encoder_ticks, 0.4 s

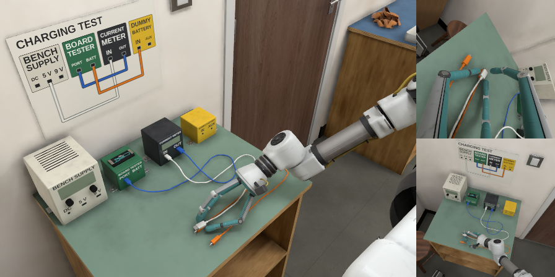R joints 65 62 -113 102 -13 23 120, 478 -78 827, 17 83 -52, 90 8 43, 28, tips 0 -21 199, 17 10 199, -18 11 200. Torso joints 387. Camera 13 280 1593, 60 -49 -64, -64 -77 -1
2790,2754,764,3206,1904,2305,3412,28,0,-21,199,17,10,199,-18,11,200,387

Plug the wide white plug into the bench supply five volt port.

2722,2772,822,3205,1952,2320,3347,30,0,-22,199,18,10,200,-18,10,199,387
